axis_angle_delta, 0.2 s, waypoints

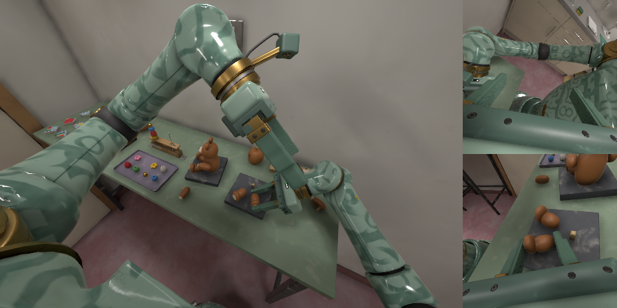R 439 82 40, -33 76 -57, 92 40 0, 47. L 365 29 314, -18 -77 -61, -90 -13 42, 110. Base. Head 26 45. Camera 173 36 495, 64 31 -71, 44 -90 0

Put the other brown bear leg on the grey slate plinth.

right position: 0.0 0.0 0.1; rotation: -0.82 -0.35 -0.45 0.1; gripper: 6.4
left position: 0.0 0.0 0.0
base: 0.0 0.0 0.0
head: -0.1 0.0
